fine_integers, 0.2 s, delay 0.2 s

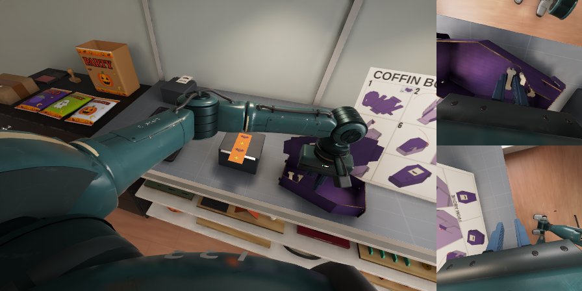R 507 -326 1013, -3 -19 -98, -97 -22 7, 24. L 493 -22 856, 1 -1 -100, -19 98 -1, 15. Base. Head 31 45. Camera 99 42 1306, 61 37 -70, 52 -85 0
50680,-32566,101337,23272,-18400,1464,2395,49276,-2189,85572,-3046,31223,-131,1500,0,0,0,5474,7783

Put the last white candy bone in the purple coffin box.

50664,-32549,101321,23272,-18398,1463,2395,49232,-1945,86736,-3047,31200,-162,1793,-9,6,0,5472,7783
